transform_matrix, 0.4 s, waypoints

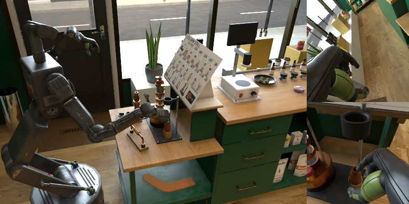R 544 -445 165, 24 51 -82, 92 -39 3, 24, tips 15 20 124, 15 74 125, 6 43 74, -10 40 66, -21 40 59. L 470 304 383, 18 -2 -98, -97 17 -18, 31, tips 15 -15 124, 15 -78 125, 6 -43 74, -10 -40 66, -21 -39 59. Base. Camera -275 -1538 1074, 50 71 -50, 82 -58 -1
right matrix: 0.307 0.920 0.244 0.544 0.765 -0.391 0.512 -0.445 0.566 0.029 -0.824 0.165; gripper: 0.024; thumb: 0.015 0.020 0.124; index: 0.015 0.074 0.125; middle: 0.006 0.043 0.074; ring: -0.010 0.040 0.066; little: -0.021 0.040 0.059
left matrix: -0.171 -0.970 0.175 0.470 -0.985 0.170 -0.025 0.304 -0.006 -0.177 -0.984 0.383; gripper: 0.031; thumb: 0.015 -0.015 0.124; index: 0.015 -0.078 0.125; middle: 0.006 -0.043 0.074; ring: -0.010 -0.040 0.066; little: -0.021 -0.039 0.059
base: 0.000 0.000 0.000

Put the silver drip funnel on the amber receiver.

right matrix: 0.172 0.970 0.174 0.497 0.771 -0.243 0.589 -0.359 0.614 0.032 -0.789 0.151; gripper: 0.036; thumb: 0.015 0.012 0.124; index: 0.015 0.083 0.125; middle: 0.006 0.044 0.074; little: -0.021 0.039 0.060
left matrix: -0.171 -0.969 0.176 0.470 -0.985 0.169 -0.025 0.305 -0.005 -0.177 -0.984 0.383; index: 0.015 -0.079 0.125; middle: 0.006 -0.044 0.073
